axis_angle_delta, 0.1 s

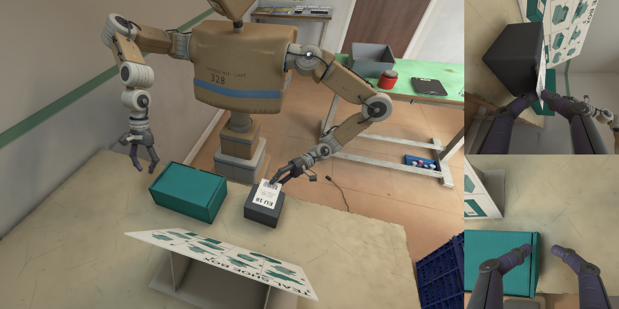R 543 -160 167, 38 7 -92, -1 -100 -8, 29, tips 0 -23 146, 0 22 147. L 384 263 77, 79 -61 -12, 10 -8 99, 0, tips 0 5 146, 0 -8 146. Base. Camera 908 323 735, -66 -27 -70, -36 93 -3

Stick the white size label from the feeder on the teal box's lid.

right position: 0.0 0.0 0.0; gripper: 2.9; thumb: 0.0 0.0 0.0; index: 0.0 0.1 0.0
left position: 0.0 0.0 0.6; thumb: 0.0 -0.5 -0.2; index: 0.0 0.6 -0.2
base: 0.0 0.0 0.0
